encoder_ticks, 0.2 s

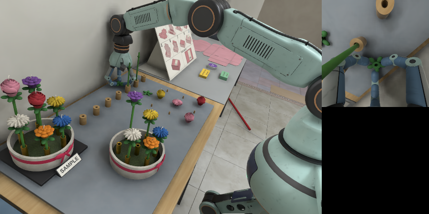R joints 9 64 43 3 67 -19, 640 -104 15, -6 3 -100, 99 14 -6, 29, tips 0 -23 132, 19 11 132, -20 10 131. Torso joints 249. Base. Camera 186 638 512, 26 -79 -55, -89 -42 18
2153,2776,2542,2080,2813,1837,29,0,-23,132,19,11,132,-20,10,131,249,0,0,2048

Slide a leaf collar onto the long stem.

2154,2743,2551,2080,2838,1838,14,0,-19,130,12,7,128,-14,8,128,249,0,0,2048
